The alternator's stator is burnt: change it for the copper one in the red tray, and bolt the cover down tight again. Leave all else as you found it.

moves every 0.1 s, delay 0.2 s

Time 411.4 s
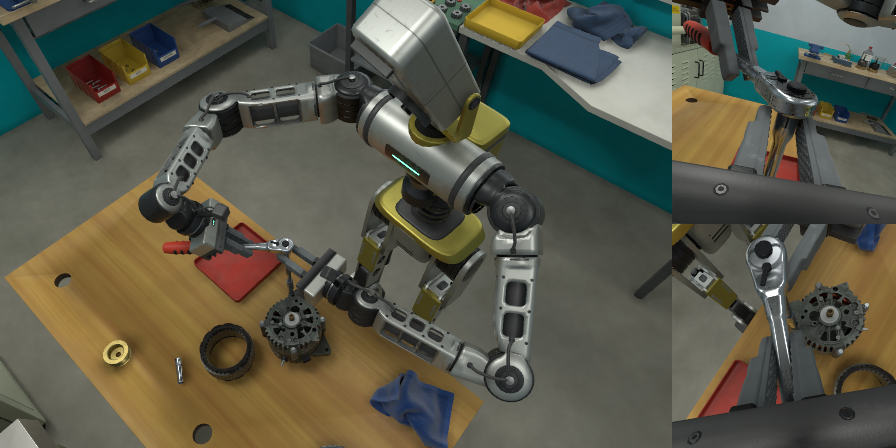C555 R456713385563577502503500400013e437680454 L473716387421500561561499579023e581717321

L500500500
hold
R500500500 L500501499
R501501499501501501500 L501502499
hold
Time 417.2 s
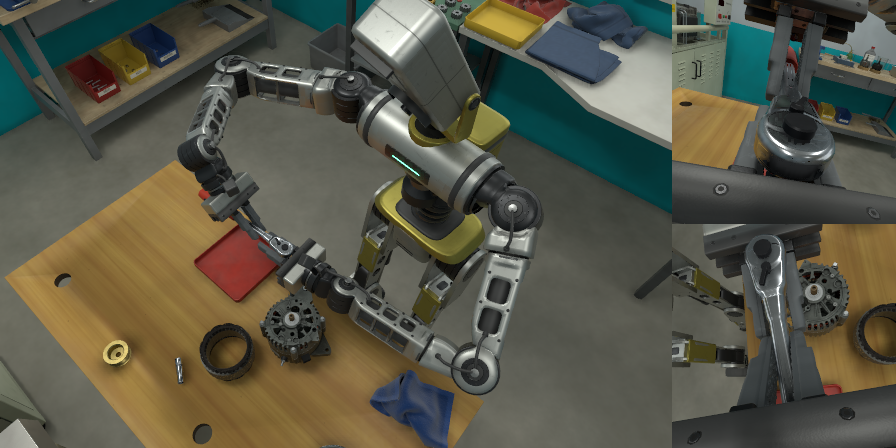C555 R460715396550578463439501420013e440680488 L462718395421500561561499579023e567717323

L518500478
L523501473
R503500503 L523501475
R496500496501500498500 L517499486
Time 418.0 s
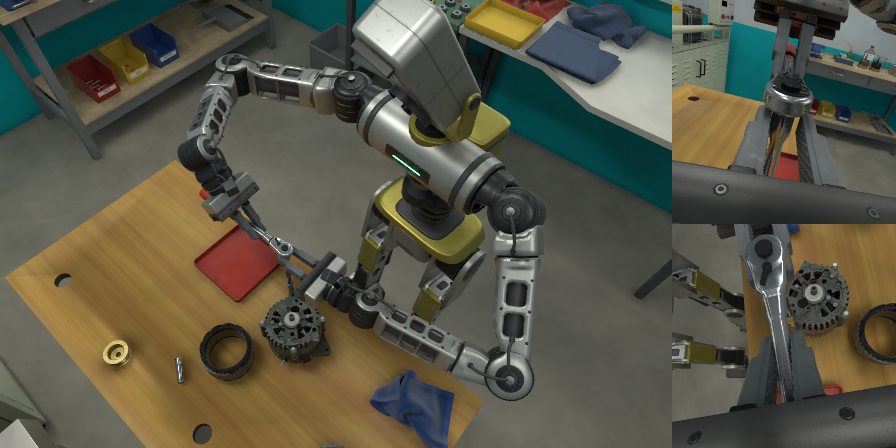C555 R460715396551578463439502421013e440680487 L473718386420500560560500580024e582718322

R498500496499505501500 L478501528
R504500503499500501500 L483500517
R510500511499495501500 L492499502
R509500512500495500500 L506499487
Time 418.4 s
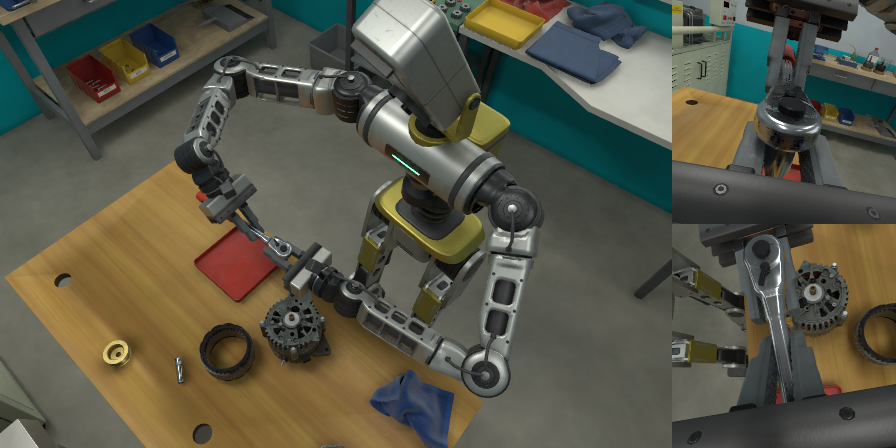C555 R459715395551578464440502420013e440680487 L464718393420499559559499580024e570717323

L518500479
L523501473
R503500504 L523501474
R497500496501500499500 L517500487
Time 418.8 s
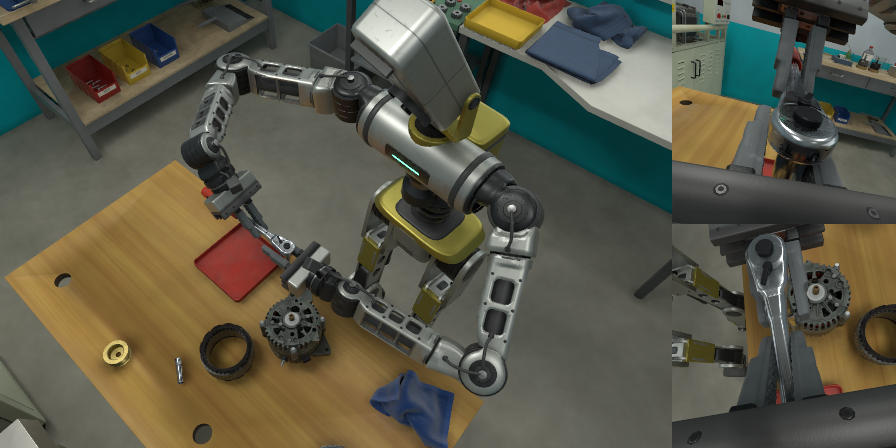C555 R461715397549578462440499420013e441680490 L466718392421500561561499579024e572718323

R491500488501506499500 L509498501
R491500488501506499500 L495499514
R493500492 L484500523
L479501529
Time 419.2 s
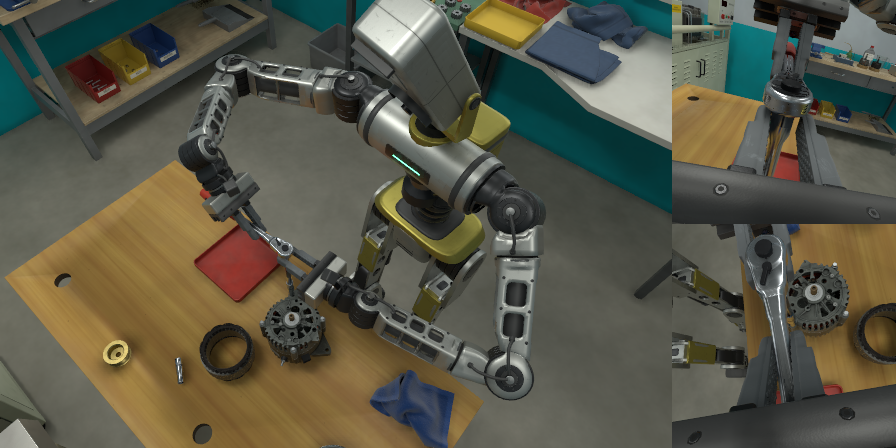C555 R460715396550578463439502421013e440680487 L473718386420500560560500580024e582719322

R498500496 L478501528
R504499503499500501500 L484500516
R509499511499495501500 L492499502
R509500511499495500500 L506499487
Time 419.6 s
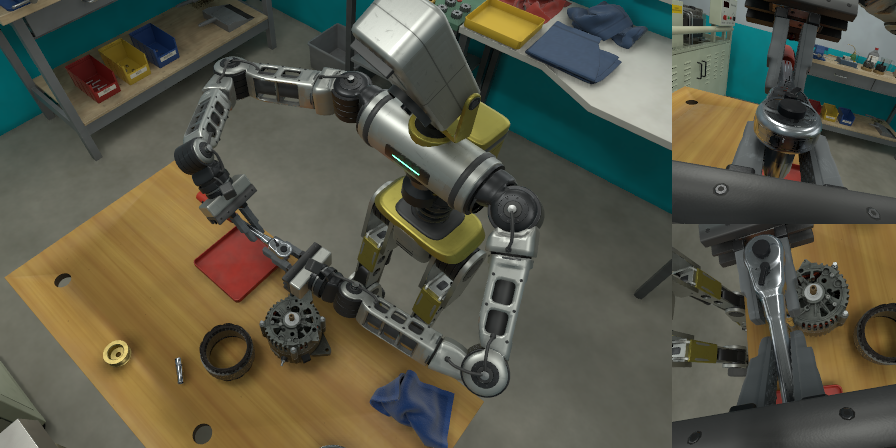C555 R459715395551578464439503421013e440680487 L464718393420499559559499580024e570717323

R507500508501495499500 L518500479
L523501472
R503500503502495498500 L523502474
R497500496502500498500 L518500487
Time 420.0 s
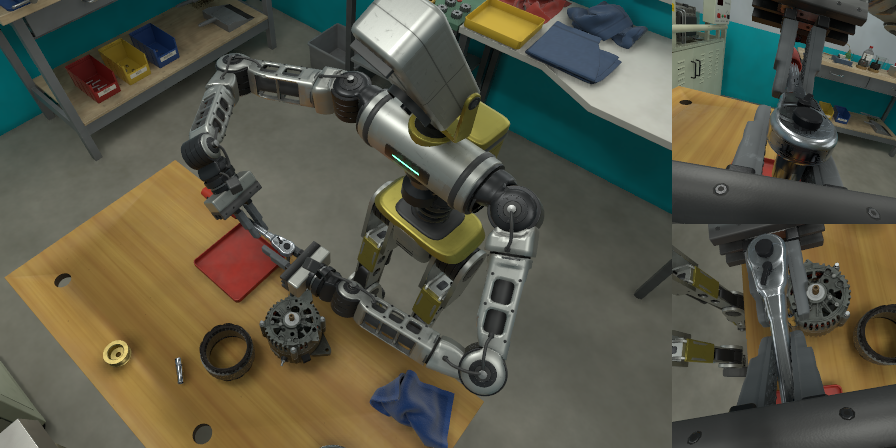C555 R461715397549578462440499420013e441680490 L466718392421500561561499579024e573719323

R490500489502506499500 L510498500
R490500489501506499500 L496498513
R493500492499505501500e499497498 L484500523
Re500495501 L478501530
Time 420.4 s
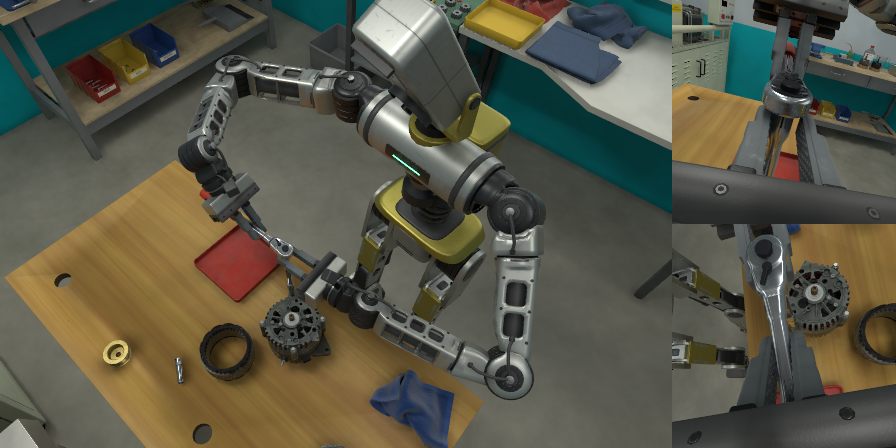C555 R460715396550578462439501421013e440680487 L473718387420500560560500580023e582719322

R499499495498505501500 L478501529
R504499503499500501500 L484500516
R511499511499495500500 L492499502
R510499511499495500500 L505499488
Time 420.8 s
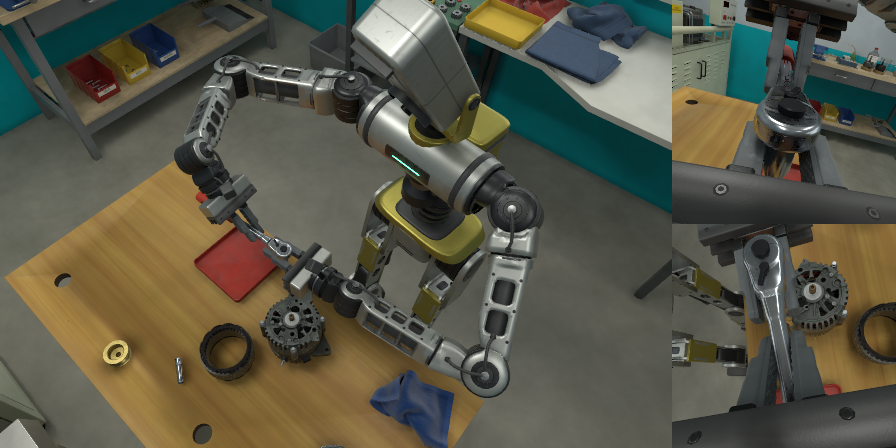C555 R459715395551578464440502420013e440680487 L465718392419499559559499581024e570717323

R507500507501495499500 L517500479
L523501473
R503500504502495498500 L523501474
R500500501502498498500 L516500484
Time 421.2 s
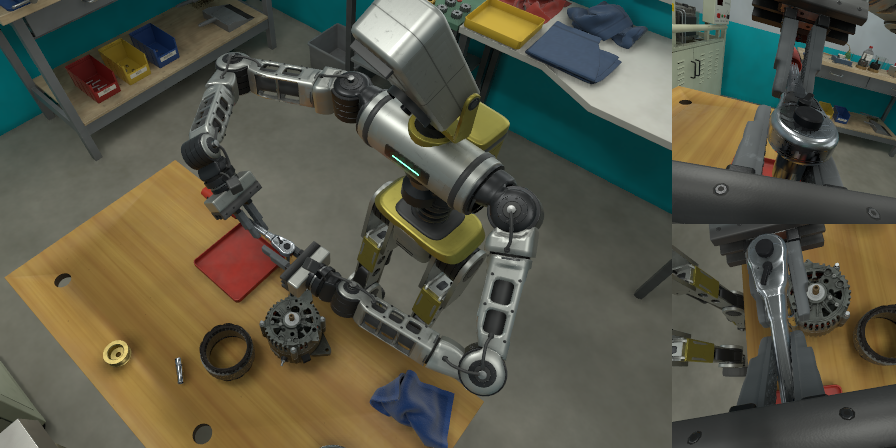C555 R461715397549578462440499420013e441680490 L466718392421500561561499579024e573719323

R497500497502500499500 L508499493
R497500497501500499500 L503499499
hold
hold
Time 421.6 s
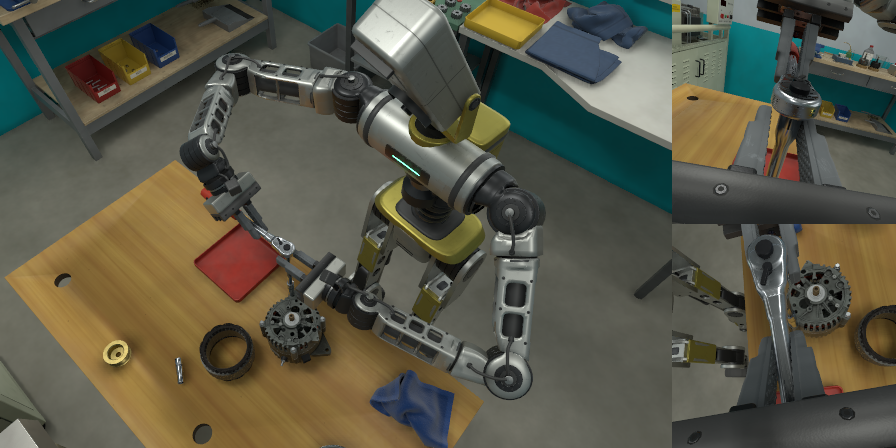C555 R460715396550578463440501420013e440680488 L473718386420500561561500580023e582720323

hold
R497500496500493500500
R495499492500486500500 L500499500
R496493494500489500500 L499493499
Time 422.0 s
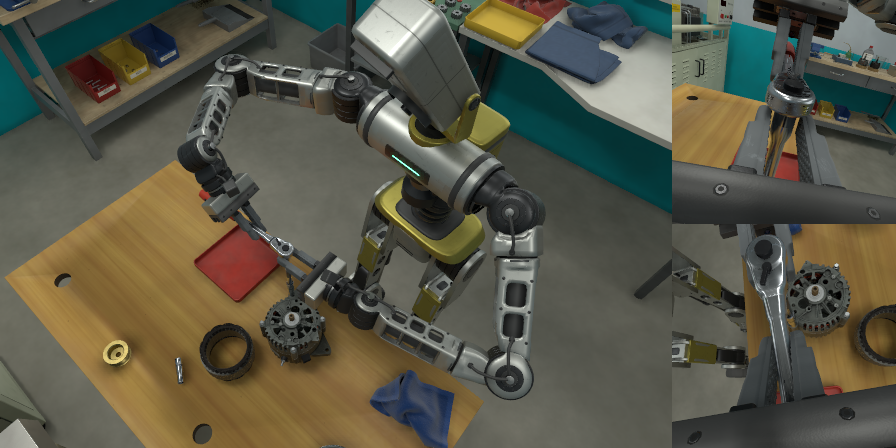C555 R460715396551578463441501419013e440680488 L473718386421500561561499579023e582720323

R498487497500496501500 L499487498
R496485495500499501500 L497487496
R491488488500498500500 L492491490
R484493479499496499500 L485495481
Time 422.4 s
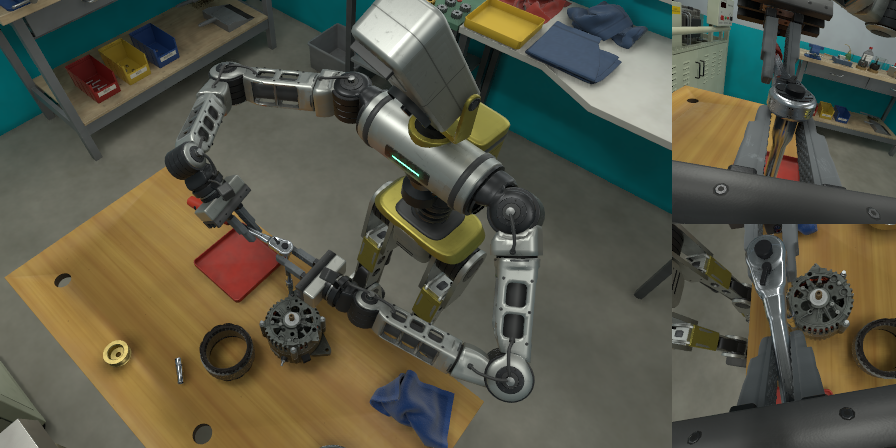C555 R458713394555578471452501412013e438680481 L473715386421500561561499579023e581717321

R479497473499495499500 L480498476e491503504
R477499470500494500500 L478500475e488504505
R477499470500494501500 L478500475
R479499472500495501500 L480501476
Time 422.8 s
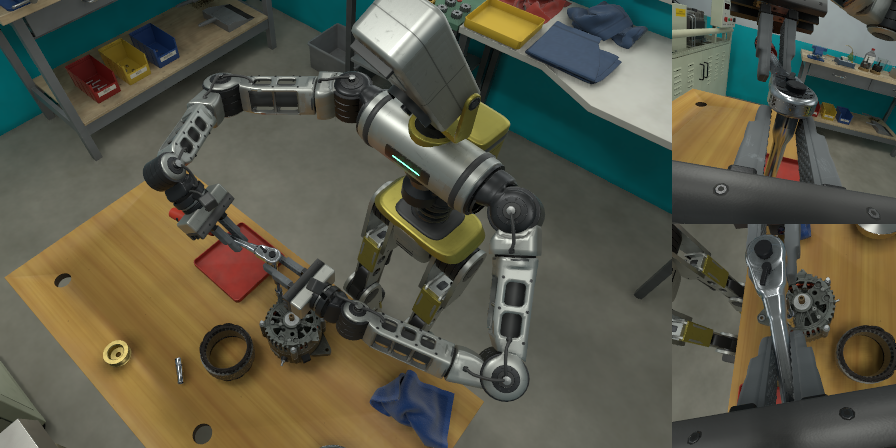C555 R451710384558578475458502409013e437679470 L466713377421500561561499579023e579717321

R481499477499496500500 L483501479
R487502485499497500500 L489502486
R493504492 L494505493
hold
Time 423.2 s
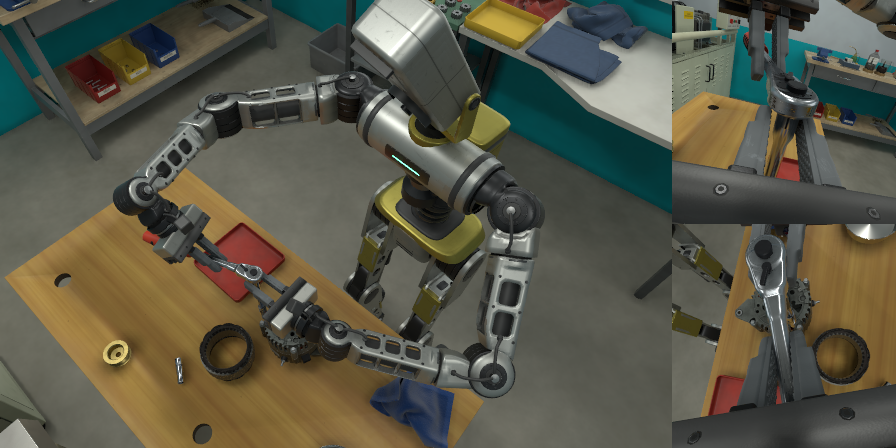C555 R442710373559578479465501406013e438678452 L458713368421499561561499579023e573719323

R499500500500500500500
R500499500
hold
R500498500
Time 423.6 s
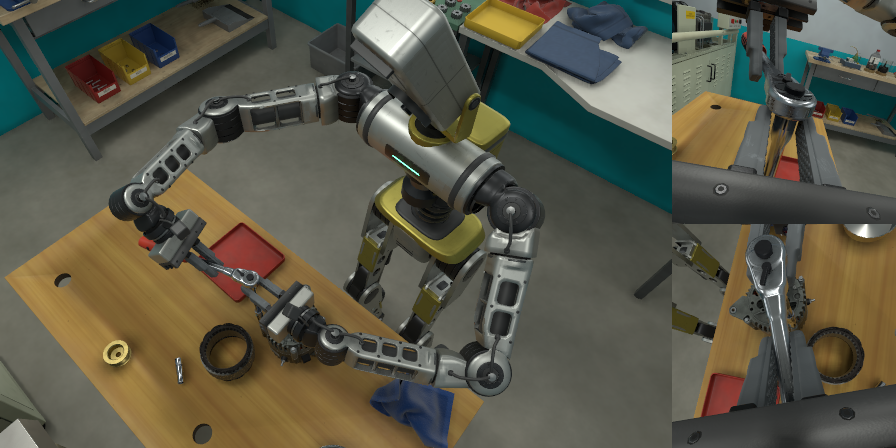C555 R441712372559578480466501406013e438678448 L457714367421499561561499579023e572720324

hold
L500501500
R500499501
R500500501 L500502500
R500501501
L499502500
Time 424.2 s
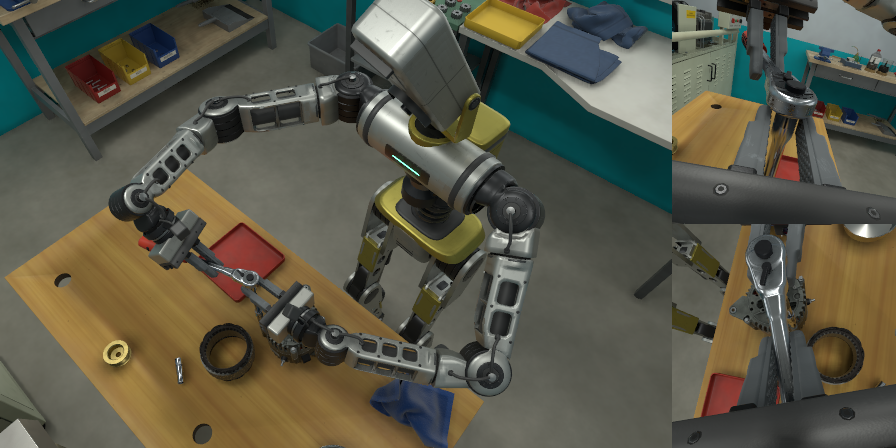C555 R441712372559578480466501406013e438678448 L457715367421500561561499579023e572720324

R499501501 L499502500
hold
L500500501
hold
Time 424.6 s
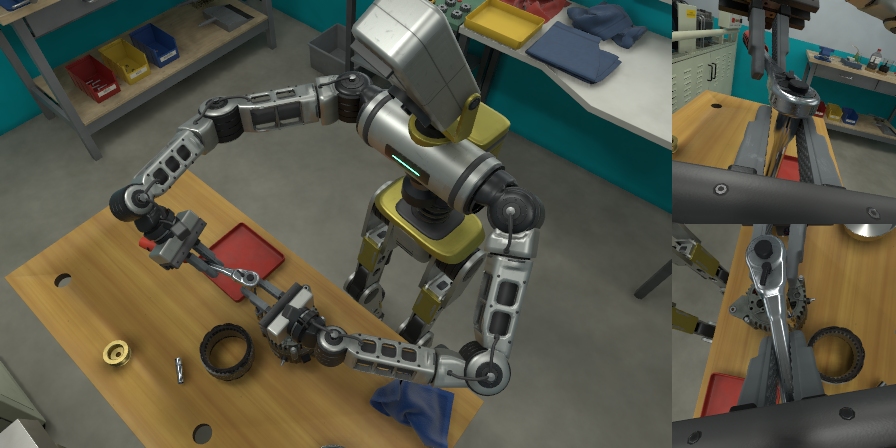C555 R441712372559578479466501406013e438679448 L456716367421500561561499579023e572721325

R500500500
hold
R501500500
R502500499 L502500499
R503500498 L503500498
R503500498 L503500498
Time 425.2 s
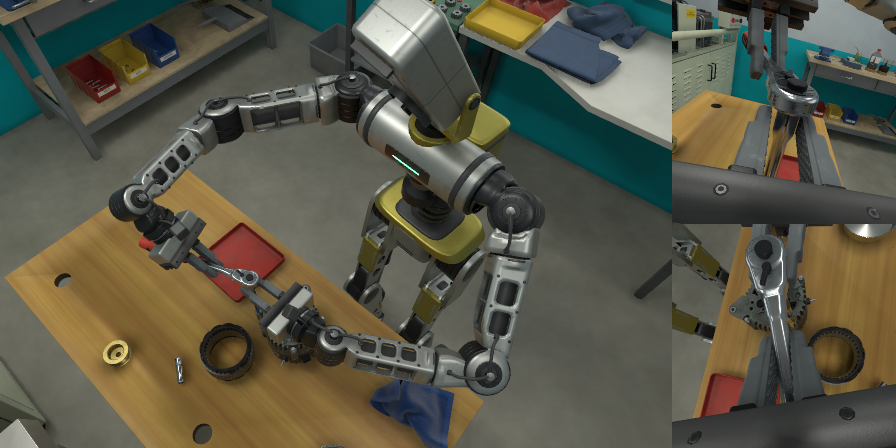C555 R441713372559578479466501406013e438679448 L456716367421500561561499579023e572721325

L501500500
R499500502 L498500502
R497500504 L496500504
R497500505 L496499504
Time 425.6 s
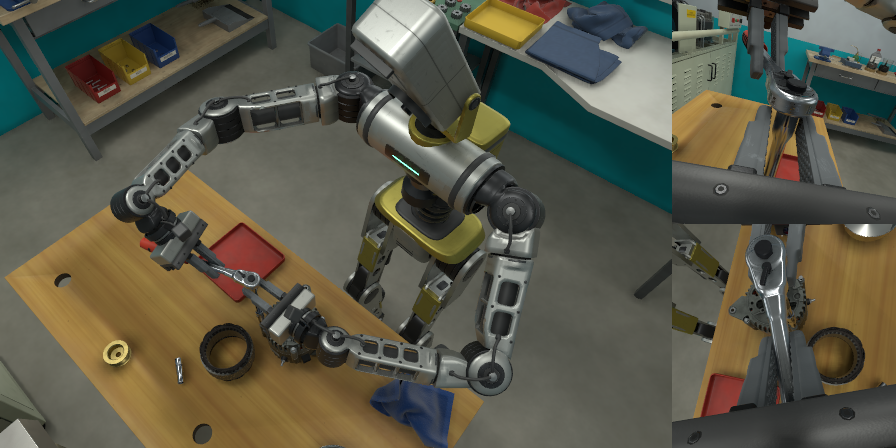C555 R442713371559578480466501406013e438679448 L457716366421500561561499579023e572721325

R498499502 L498499502
R499499498 L500500497
R500499496 L501500495
R500499495 L501500494
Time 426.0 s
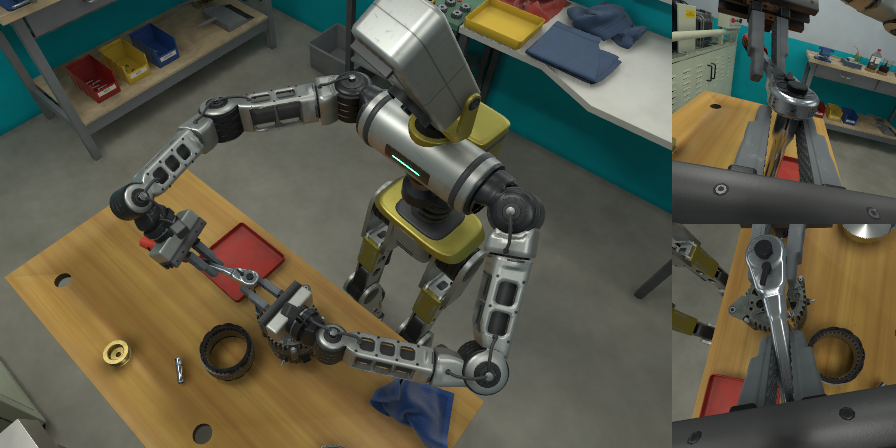C555 R441713373560577478465500406013e438679449 L456716368421500561561499579023e571721325

R500499498 L501500498
R500499501 L501500502
R500499503 L501500504
hold
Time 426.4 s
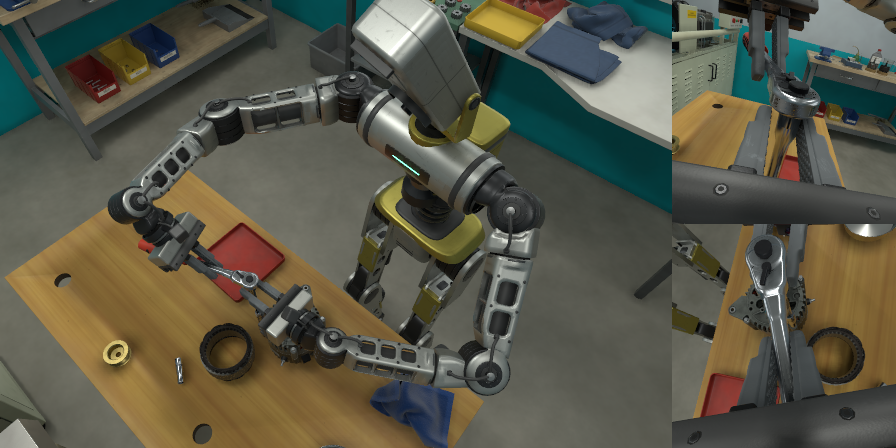C555 R441713371560578480466502406013e439679447 L456716366421500561561499579023e571721325

R500499501
hold
hold
R500498500 L500499499
R501497500 L501498499
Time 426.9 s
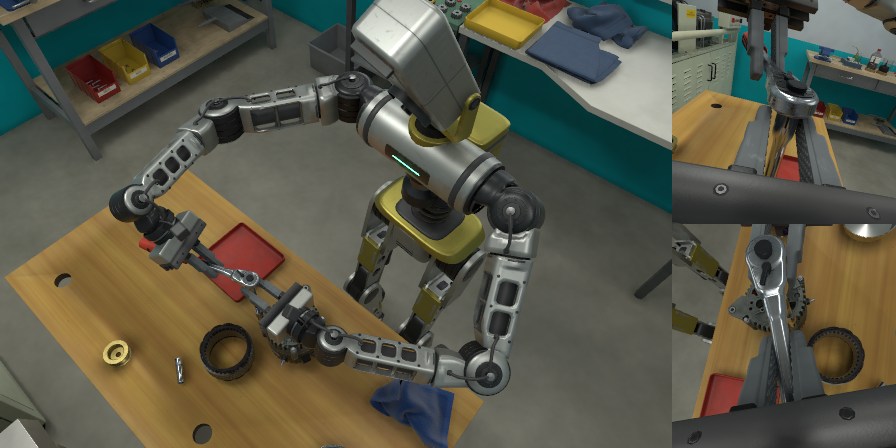C555 R441713372559578479466501406013e438679448 L456716367421500561561499579023e572721325

R502497502500504500500 L501498499
R502498505500509500500
R501499504 L500501501
R500501502 L500503501
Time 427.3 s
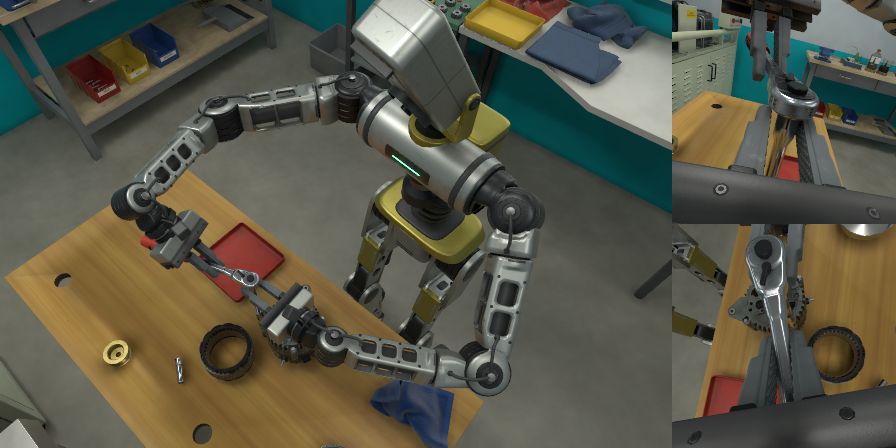C555 R441712372558578478464501407013e438679450 L456715366421500561561499579023e572720325

hold
hold
hold
R502500499
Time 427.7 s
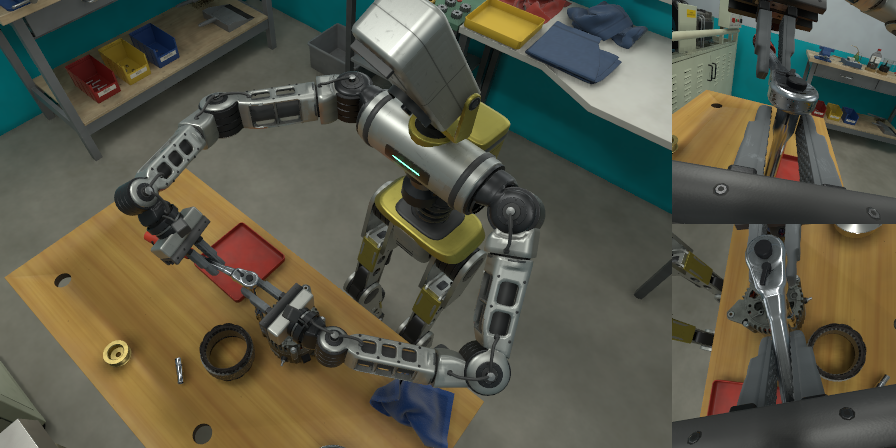C555 R441713373557578475458501409013e438679453 L456716367421500561561499579023e572721325

R502500498 L501499499
R503500498 L502499498
L502499498
L500500500
R499500501 L498500502
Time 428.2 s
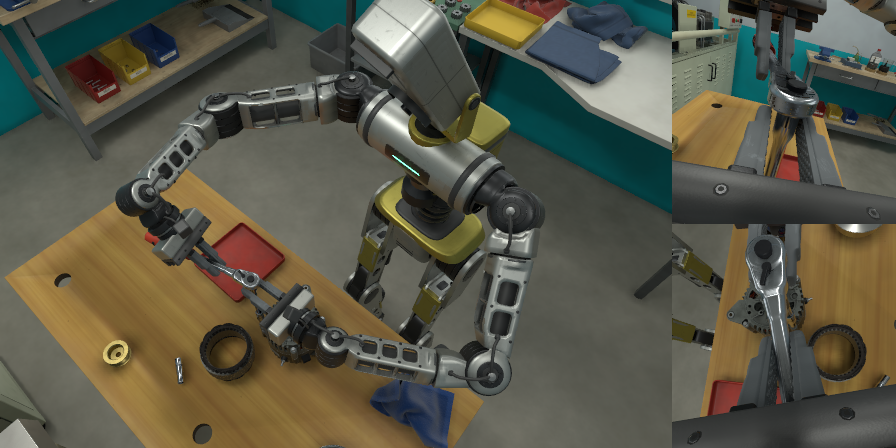C555 R442713373557578475458501409013e438679453 L457716366421500561561499579023e572721325

hold
R499500501
hold
hold
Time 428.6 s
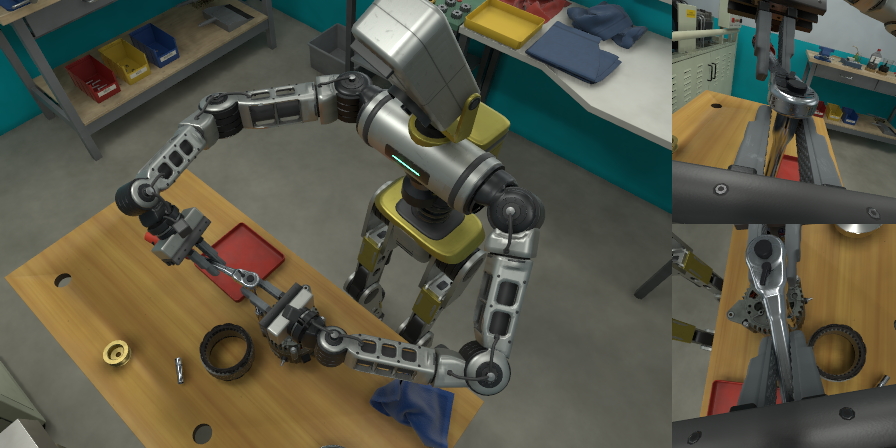C555 R442713373557578475458501409013e438679453 L456716367421500561561499579023e572721325

R501498500 L500499500
R501497500500501500500 L501498500
R502497502500505500500
R503498505500509499500e497497516
R502499504 L500501500
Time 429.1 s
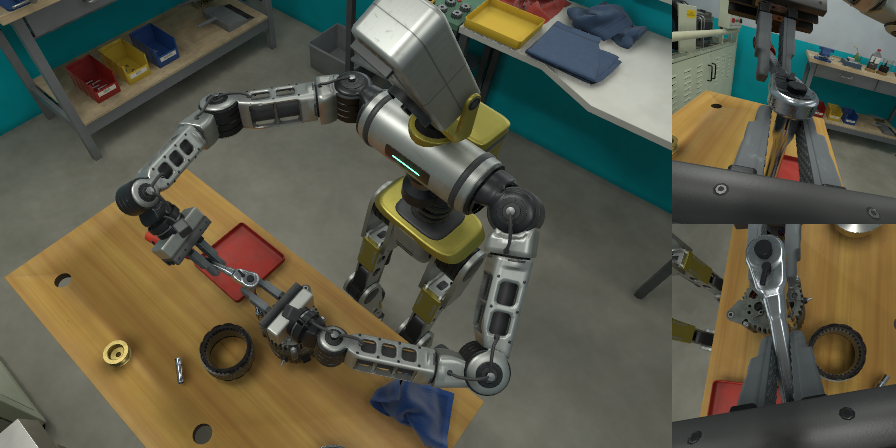C555 R442713373557578475458501409013e437679453 L456716366421500561561499579023e572720325

R500500502500502500500 L500502500
hold
L500501500
hold
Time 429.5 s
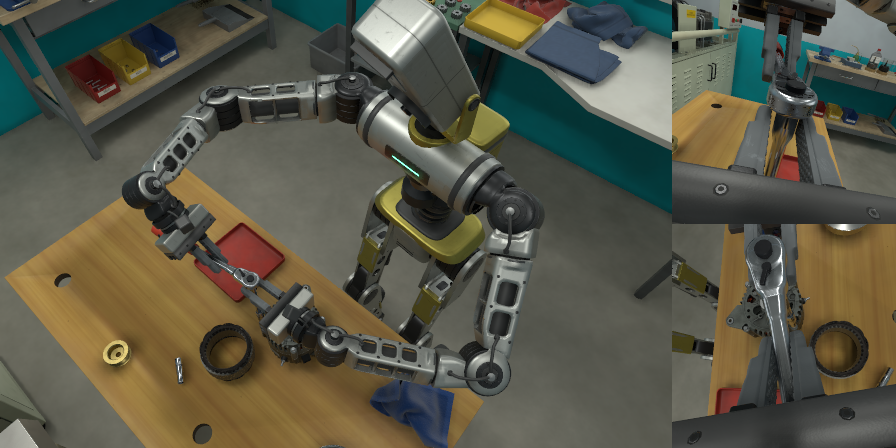C555 R443713374555578470450501413013e437679458 L456716366421500561561499579023e572721325

R500501500
hold
R498500500 L499500500
R496500500 L498499500
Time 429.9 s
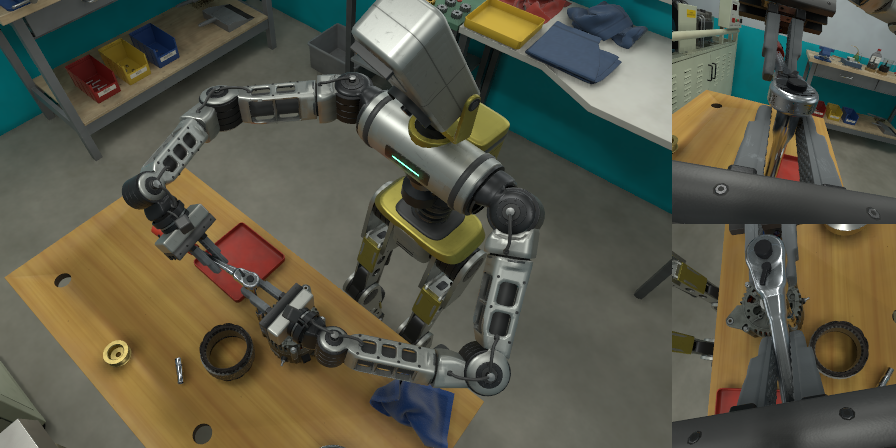C555 R443713374555578470450501413013e437679458 L456716366421500561561499579023e572721325

R495499500 L497499500
R496499501 L497500501
R499499501 L500500501
R502499500 L503500500
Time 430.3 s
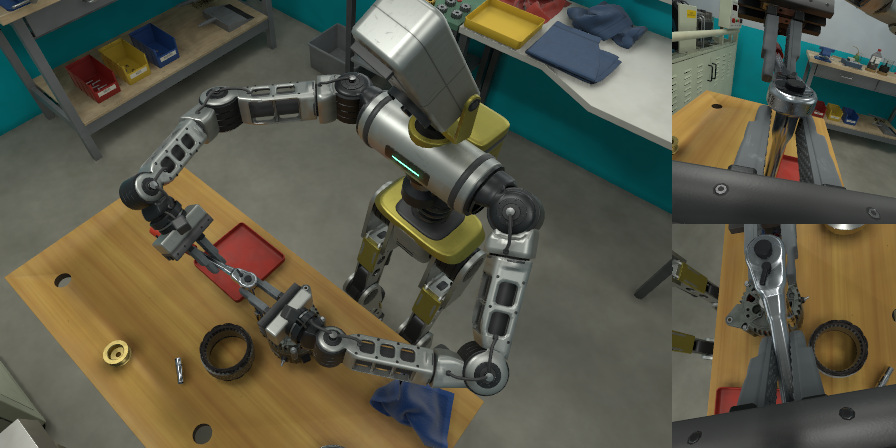C555 R441713374556577470450502413013e437679458 L456716366421500561561499579023e571721325

R502499500
hold
hold
R500498500 L501499500
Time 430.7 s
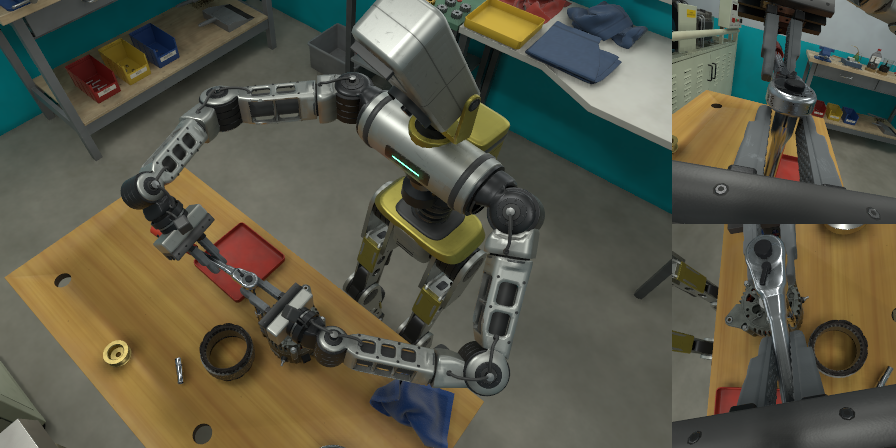C555 R442713374555578470450502413013e437679458 L456716366421500561561499579023e571721325

R500497500500501500500 L501498500
R502497502500505500500
R503498505500508500500
R502499505500506500500 L500501501
R501501502 L500502500
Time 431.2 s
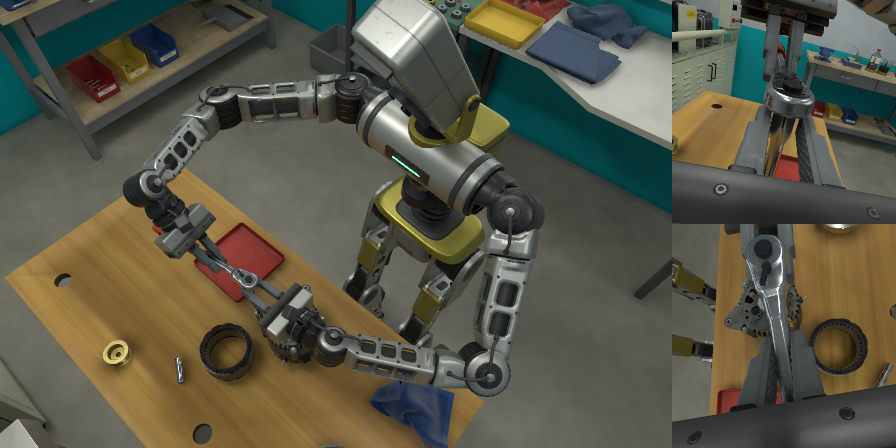C555 R442713375553578467446501416013e437679459 L456716366421500561561499579023e571721325

R500501500 L500502500
L500501500
R501501500500500500500
hold
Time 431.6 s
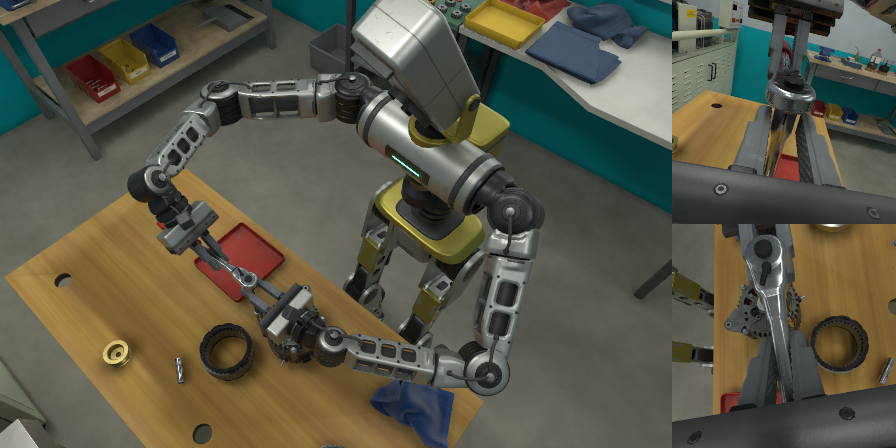C555 R442713376552578465443501418013e437679463 L456716367421500561561499579023e571721325

hold
R501500499 L501499500
R502500499 L501499499
R504500499 L502499499
L502500499
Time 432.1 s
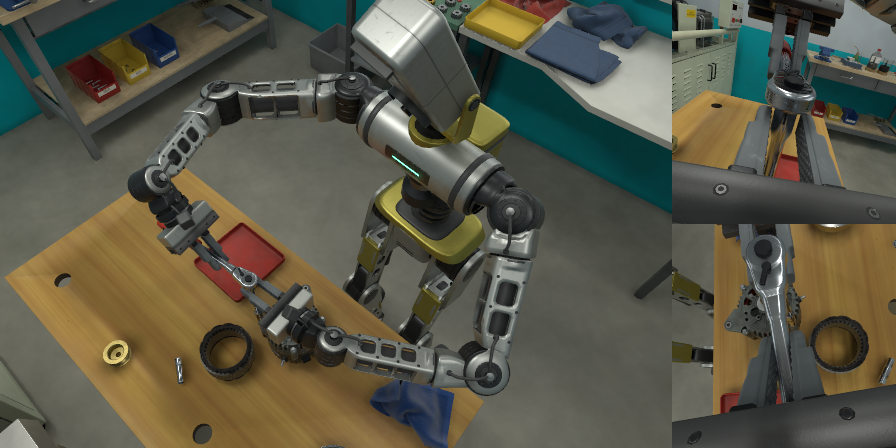C555 R443713376552578465443501418013e437679463 L456716367421500561561499579023e572721325

R501500500 L500500500
R498500500 L498500500
L498500501
hold
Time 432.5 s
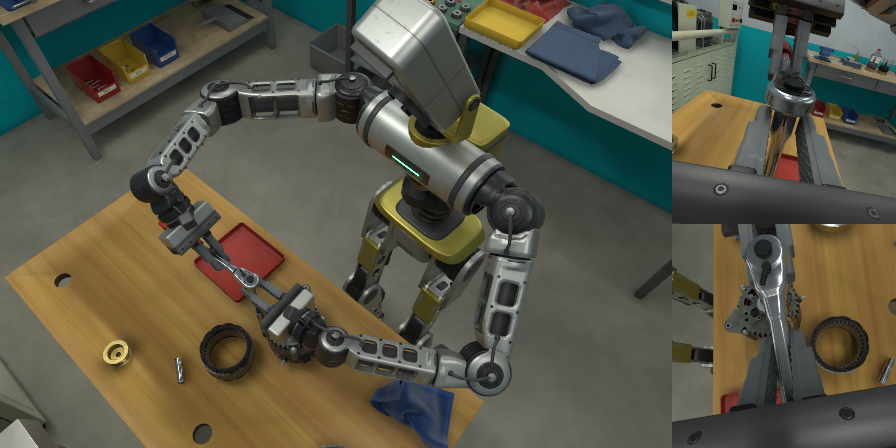C555 R443713375552578465443501418013e437679463 L457716366421500561561499579023e572721325

hold
hold
R500498500 L500499500
R501497500500501500500 L501498500
R503497502500505500500 L501498500
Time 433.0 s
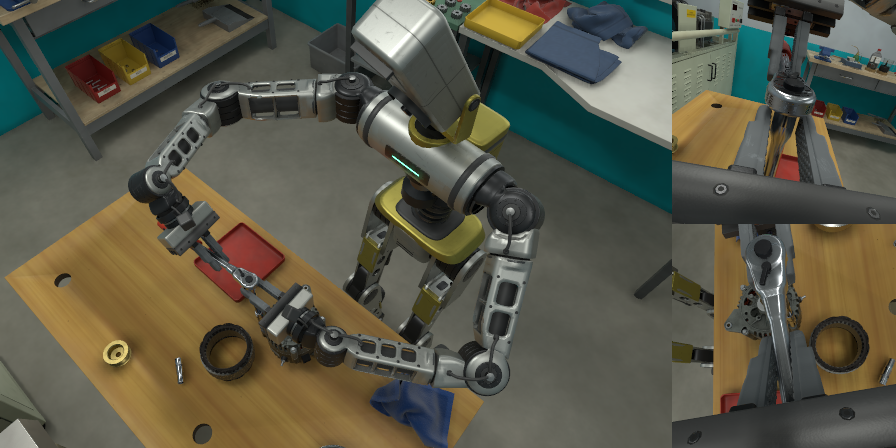C555 R443713375552578465443502418013e437679463 L456716367421500561561499579023e571721325

R504497504499508500500
R502499504499506499500 L500501500
R500501502 L500503500
hold
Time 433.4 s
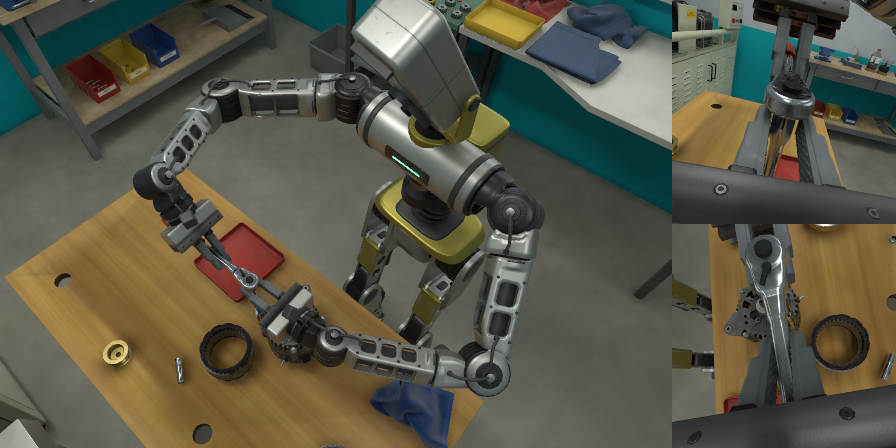C555 R444713376550578463439501421013e437679466 L456716366421500561561499579023e572721325

hold
hold
R498500501 L499499501
R497500502 L498499501
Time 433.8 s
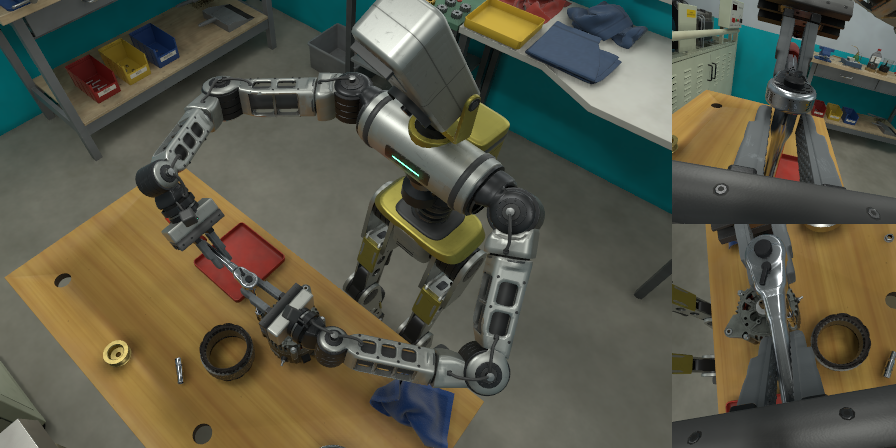C555 R444713377549577461436502423013e437679467 L456716367421500561561499579023e572721325

R496499502 L497499501
R496499501 L497500501
R500499500 L500500500
R502499499 L503501499
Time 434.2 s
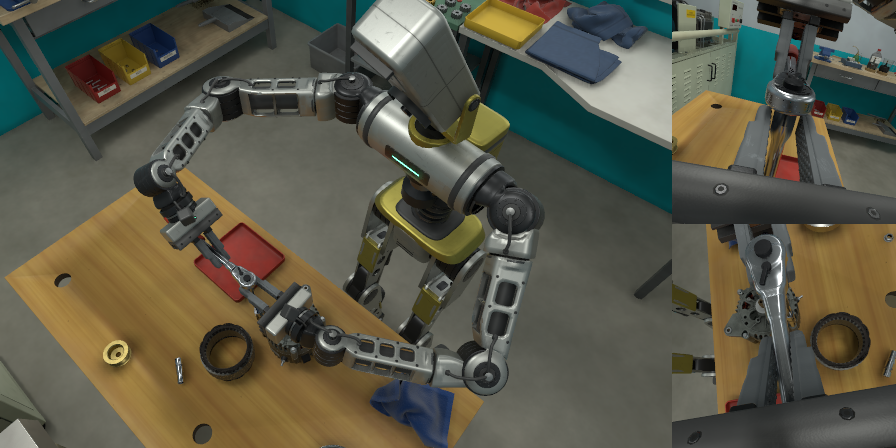C555 R443713377550577460436502423013e437680467 L455716367421500561561499579023e571721325

R502499500
hold
R501500500
hold
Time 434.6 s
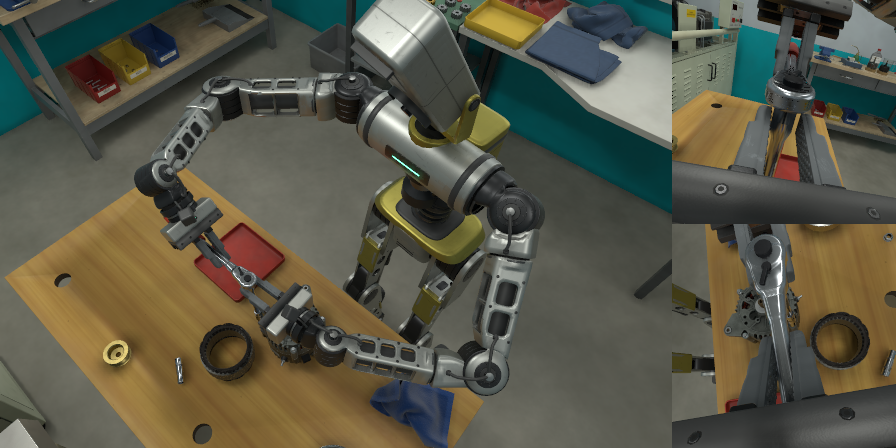C555 R443713377549578461436501423013e437679467 L456716367421500561561499579023e571721325

L501499500
R501500499 L502499499
R503499499 L502500499
R504499499 L503500499
R503499499500500500500 L503500499
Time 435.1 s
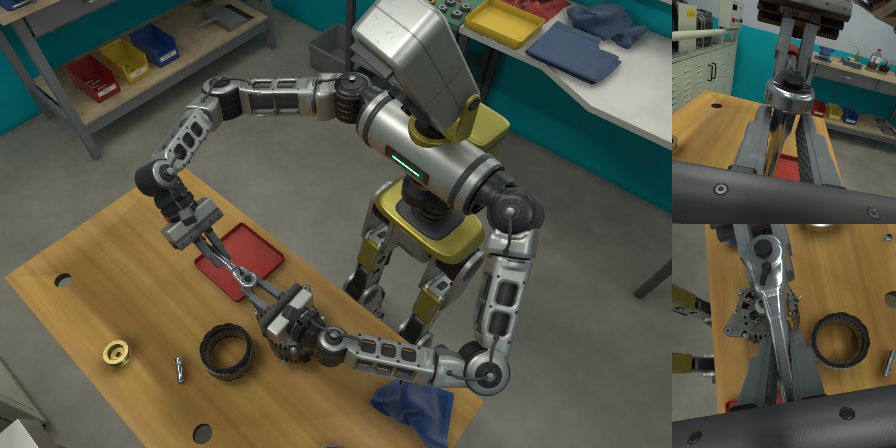C555 R443713377549578461436502423013e437679467 L456716367421500561561499579023e571721325

R501499500 L501500500
R498500501 L497500501
hold
hold
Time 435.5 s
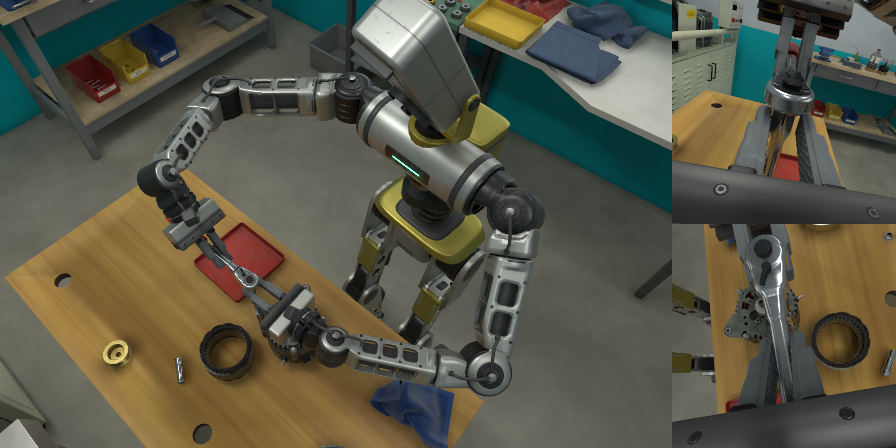C555 R444713377548578461436501423013e437679467 L457716366421500561561499579023e572721325

R500499500
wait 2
R501498500 L500499500
R501497500500501500500 L500498500
R503497502500505500500
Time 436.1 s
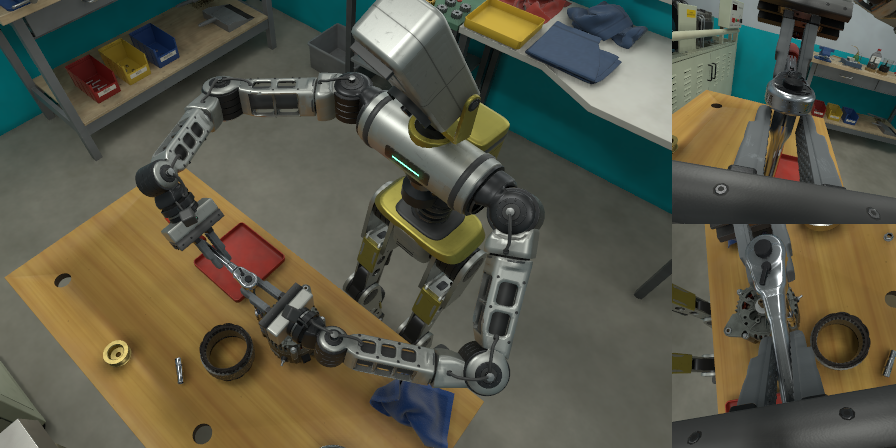C555 R444713377549578461436502423013e437680467 L456716367421500561561499579023e572721325

R504498504500508500500
R503500504500506500500 L501501501
R501501502 L500502501
L500502500
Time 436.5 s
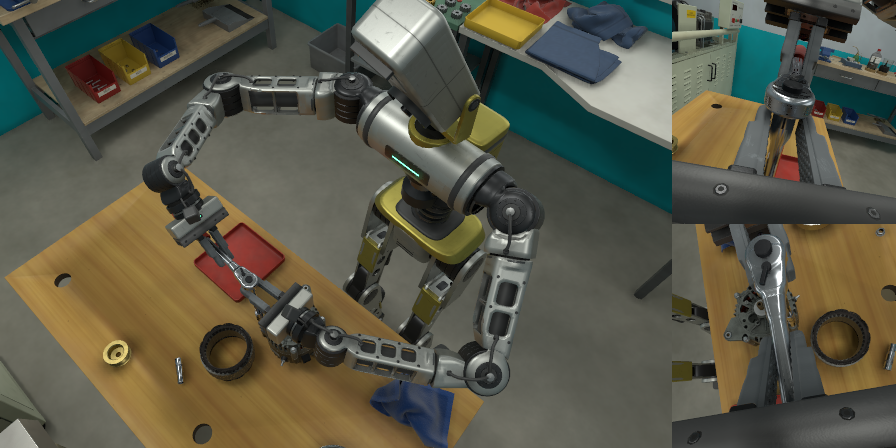C555 R445713378545578457430501428013e437679470 L456716367421500561561499579023e571721325

hold
R500500500
hold
hold
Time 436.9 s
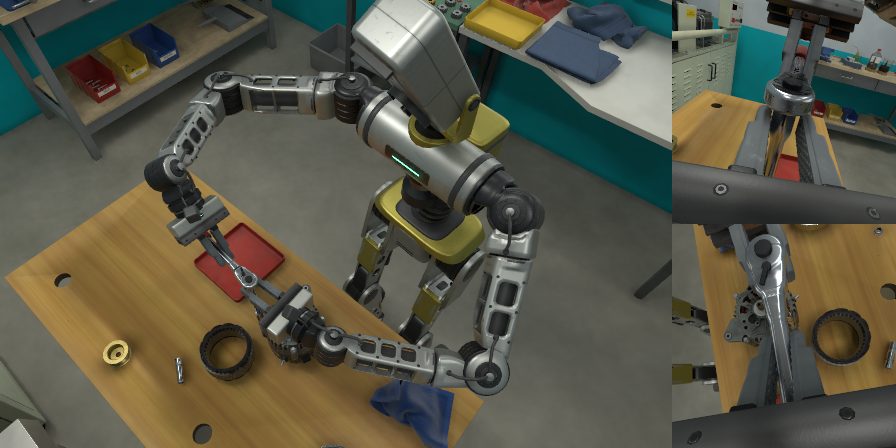C555 R445713378545578457430501429013e437679471 L456716367421500561561499579023e571721325

R500499500 L500499500
R501498500500501500500 L500498499
R503497502500505500500 L500498500
R504497503500508500500
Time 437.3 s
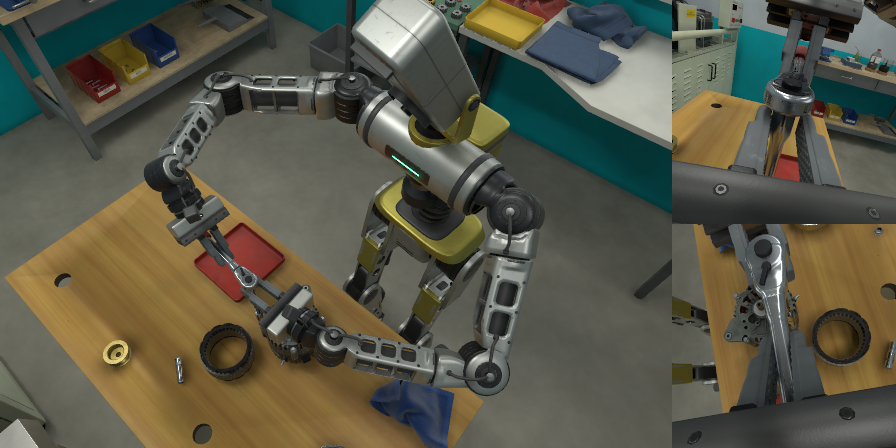C555 R445713378545578457430501429013e437679471 L456716367421500561561499579023e571721325

R503499503499506499500 L501501501
R501501502 L500502500
R500501500500500500500 L500502500
R500500500500500500500
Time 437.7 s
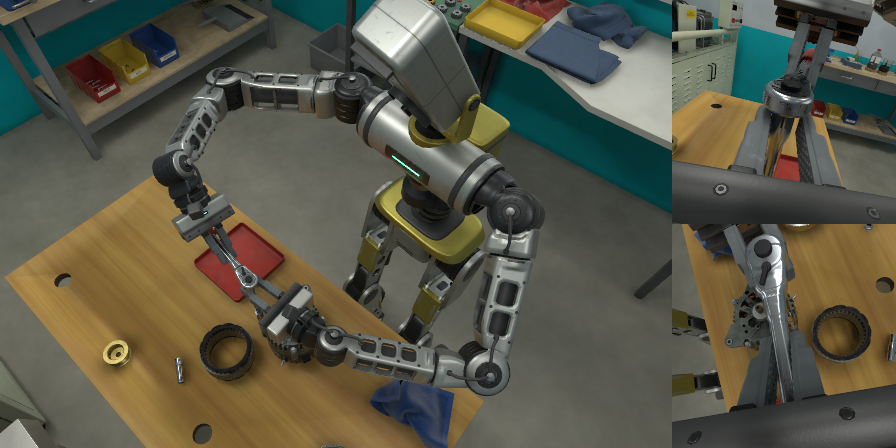C555 R446713379541578453424501435013e437679475 L456716367421500561561499579023e571721325

hold
hold
R501499500 L500501499
R502500500500500501500 L500502498
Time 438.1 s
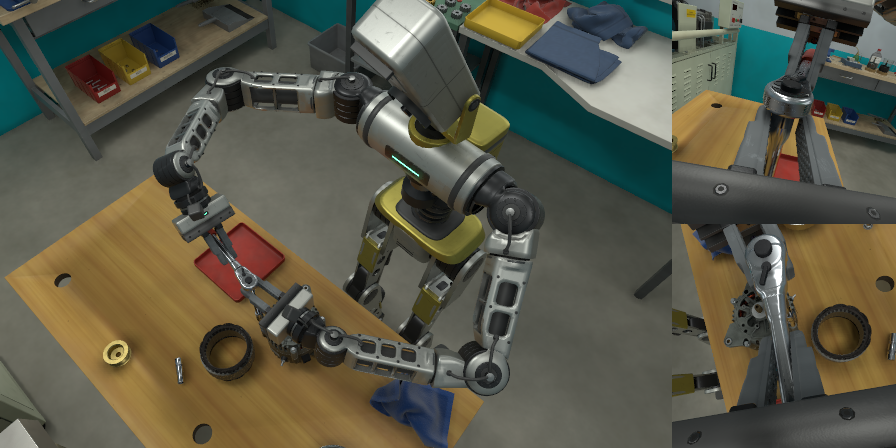C555 R446713379541578453424501435013e437679475 L456716367421500561561499579023e571721325

hold
R500500500 L501500500
R497501497500503500500 L502500503
R494501493500504500500 L502499506
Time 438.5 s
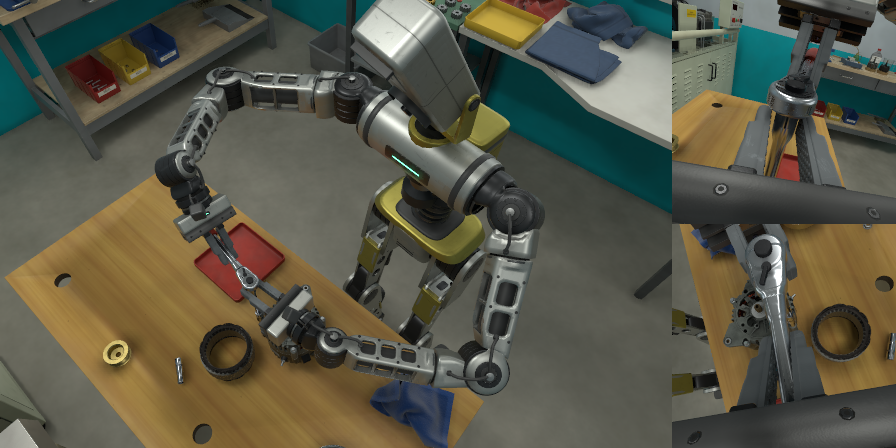C555 R446714379540578453424501435013e437679475 L456717366421499561561499579023e572722325

R493501492499500500500 L493500513
R491501491499496501500 L483501521
R492501490499495501500 L477502527
R494501492499494501500 L477502526
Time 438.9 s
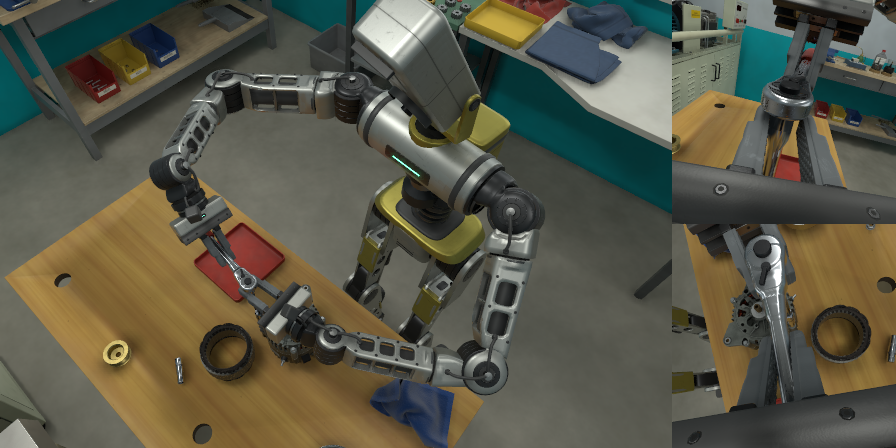C555 R445714378543578454425502434013e437680473 L455717367419500559559499581024e571721326

R501500501499493502500 L483500516
R508500509499493502500 L490498502
R507500508500491501500 L505498487
R504500504501489499500e499496489 L517499478
